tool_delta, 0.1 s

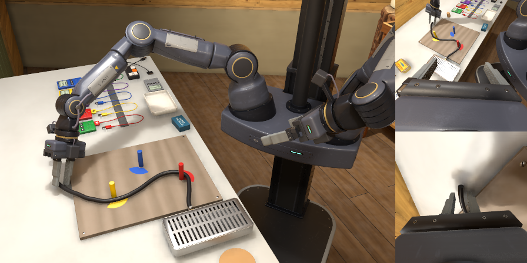R -400 804 856, -15 84 -52, 57 50 65, 27. L 192 533 735, -64 61 47, 66 12 74, 110. Camera 832, 0 59 81, 100 0 0

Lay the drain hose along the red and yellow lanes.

R500499497 L500500500500500500500
